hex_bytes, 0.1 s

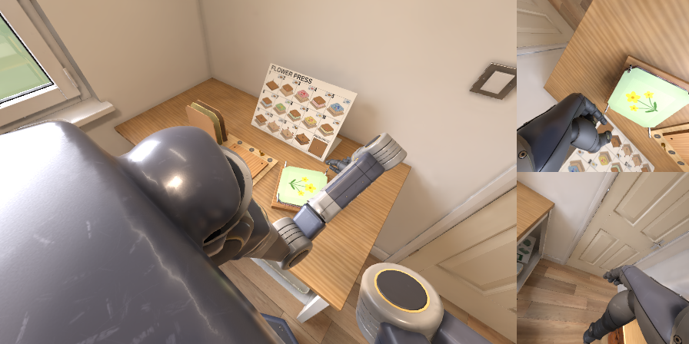R 464 453 -89, 0 100 0, 85 0 53, 96, tips 15 -12 123, 21 106 124, 4 106 125, -13 107 122, -28 104 102. L 240 536 476, -49 47 73, -62 -78 8, 5, tips 15 -33 124, 15 -61 126, 7 -44 74, -10 -41 66, -21 -39 60. Base. Head 58 50. Camera 1506, 0 77 64, 100 0 0

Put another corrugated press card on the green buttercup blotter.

8097FD7FC8008008000008008008008008008008008008008008008008008008007EA91D8D27F485773FF32800800800800800800800800800800800800800800800800800800800800
